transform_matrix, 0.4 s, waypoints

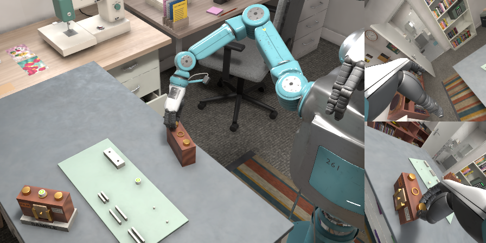R 269 -570 99, 2 -1 -100, 97 26 2, 15, tips 15 30 124, 23 60 125, 5 59 124. L 436 10 614, 11 0 -99, -99 0 -11, 96, tips 15 12 123, 21 -106 124, 4 -106 125. Base. Camera 1042 165 1048, -56 -50 -66, -67 75 -1
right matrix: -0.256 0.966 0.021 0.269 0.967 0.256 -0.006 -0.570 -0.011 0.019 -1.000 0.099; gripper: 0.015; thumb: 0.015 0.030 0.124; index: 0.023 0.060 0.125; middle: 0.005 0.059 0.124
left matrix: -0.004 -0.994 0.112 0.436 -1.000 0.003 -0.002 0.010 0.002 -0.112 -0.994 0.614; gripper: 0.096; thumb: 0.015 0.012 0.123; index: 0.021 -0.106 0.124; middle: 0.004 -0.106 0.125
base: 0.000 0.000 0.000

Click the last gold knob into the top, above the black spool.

right matrix: -0.259 0.966 0.013 0.268 0.966 0.259 0.000 -0.571 -0.003 0.012 -1.000 0.103; gripper: 0.017; thumb: 0.015 0.028 0.124; index: 0.024 0.062 0.125; middle: 0.005 0.060 0.124
left matrix: -0.004 -0.994 0.111 0.437 -1.000 0.004 0.000 0.007 0.000 -0.111 -0.994 0.614
